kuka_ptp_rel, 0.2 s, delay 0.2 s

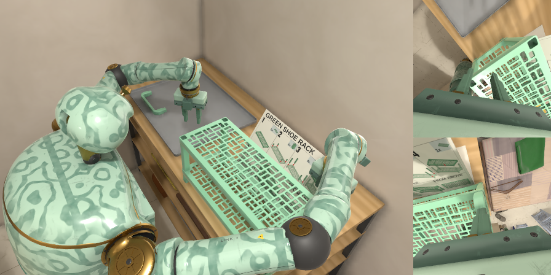R joints 116 35 -110 68 142 -108 65, 583 -274 1094, 0 0 -100, 0 -100 0, 0. L joints 93 51 -73 108 138 -131 144, 464 253 1079, 3 1 -100, 65 -76 2, 40. Torso joints 339. Base. Camera 25 -543 1825, 39 62 -68, 84 -54 -1

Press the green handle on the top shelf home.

R: PTP_REL {A1 -0.49, A2 -0.03, A3 0.07, A4 -0.18, A5 -0.44, A6 0.42, A7 -0.31}
L: PTP_REL {A1 0.09, A2 -0.11, A3 -0.04, A4 -0.16, A5 0.07, A6 -0.07, A7 0.01}
